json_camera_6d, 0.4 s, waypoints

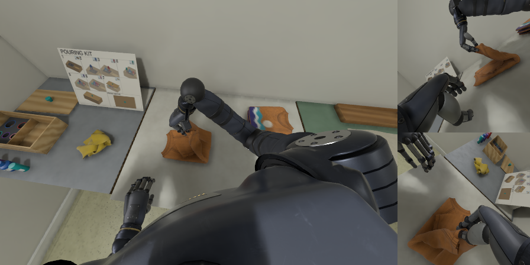R -54 -5 572, 32 48 82, -94 9 32, 0, tips 16 41 126, 26 52 126, 5 50 126, -12 47 122, -28 49 109. L -185 223 520, 0 -4 100, 0 100 4, 47, tips 15 -16 124, 21 -77 125, 4 -78 125, -13 -78 122, -27 -80 110. Base. Head -25 60. Camera 639, 0 -50 -87
{"right": {"position": [-0.054, -0.005, 0.572], "rotation": [-0.080, 0.874, -0.479, -0.943, 0.090, 0.321], "gripper": 0.000, "thumb": [0.016, 0.041, 0.126], "index": [0.026, 0.052, 0.126], "middle": [0.005, 0.050, 0.126], "ring": [-0.012, 0.047, 0.122], "little": [-0.028, 0.049, 0.109]}, "left": {"position": [-0.185, 0.223, 0.520], "rotation": [1.000, -0.003, 0.000, 0.003, 0.999, 0.037], "gripper": 0.047, "thumb": [0.015, -0.016, 0.124], "index": [0.021, -0.077, 0.125], "middle": [0.004, -0.078, 0.125], "ring": [-0.013, -0.078, 0.122], "little": [-0.027, -0.080, 0.110]}, "base": [0.000, 0.000, 0.000], "head": [-0.437, 1.049]}

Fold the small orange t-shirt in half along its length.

{"right": {"position": [-0.083, 0.004, 0.590], "rotation": [-0.075, 0.902, -0.425, -0.908, 0.114, 0.404], "gripper": 0.000, "thumb": [0.017, 0.066, 0.115], "index": [0.020, 0.037, 0.120], "middle": [0.005, 0.043, 0.122], "ring": [-0.013, 0.047, 0.122], "little": [-0.028, 0.049, 0.109]}, "left": {"position": [-0.185, 0.223, 0.520], "rotation": [1.000, -0.004, 0.000, 0.004, 0.999, 0.037], "gripper": 0.046, "thumb": [0.015, -0.016, 0.124], "index": [0.021, -0.077, 0.125], "middle": [0.004, -0.078, 0.125], "ring": [-0.013, -0.077, 0.122], "little": [-0.027, -0.080, 0.110]}, "base": [0.000, 0.000, 0.001], "head": [-0.436, 1.049]}
